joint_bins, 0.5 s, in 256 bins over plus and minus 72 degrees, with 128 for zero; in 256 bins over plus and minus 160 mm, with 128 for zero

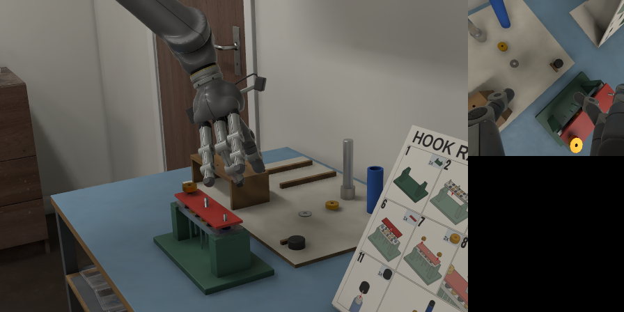R joints -41 48 -54 112 19 32 107, 607 -128 131, 16 -42 -89, -74 -65 17, 116, tips 0 -74 176, 30 125 157, 0 65 178, -30 125 157. Torso joints 772. Base. Camera -24 -1138 540, 49 82 -31, 85 -53 -5

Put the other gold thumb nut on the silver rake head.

171 144 156 75 118 166 88 135 128 137 128 128 128 128 128 115 128 128 128 128 127 128 128 128
